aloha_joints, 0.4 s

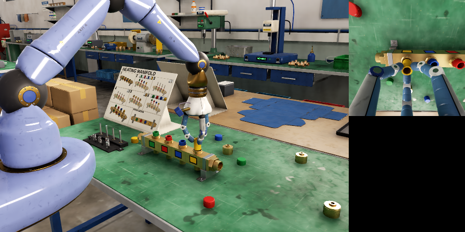R joints 4 42 -16 95 15 45 -86, 542 -134 120, 0 0 -100, 50 87 0, 18, tips 0 -17 146, 16 8 146, -14 8 146. Torso joints 589. Base. Camera -203 -758 506, 68 67 -30, 69 -72 -3
[0.076, 0.736, -0.272, 1.651, 0.254, 0.792, -1.506, 0.12, 0.000, -0.017, 0.146, 0.016, 0.008, 0.146, -0.014, 0.008, 0.146, 0.589, 0.000, 0.000, 0.000]

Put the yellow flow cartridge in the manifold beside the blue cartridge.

[0.080, 0.755, -0.265, 1.652, 0.258, 0.771, -1.509, 0.02, 0.000, -0.004, 0.140, 0.001, 0.000, 0.138, 0.001, -0.002, 0.137, 0.589, 0.000, 0.000, 0.000]
